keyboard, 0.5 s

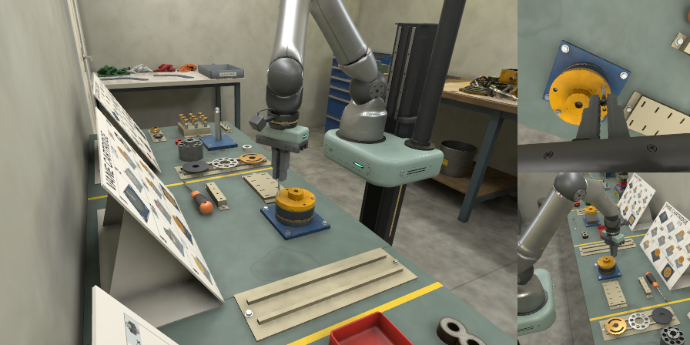R 57 325 694, 0 100 0, -82 0 58, 8. Base. Camera 447, 1 42 91, 100 -2 0

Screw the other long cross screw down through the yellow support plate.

> f7 x8
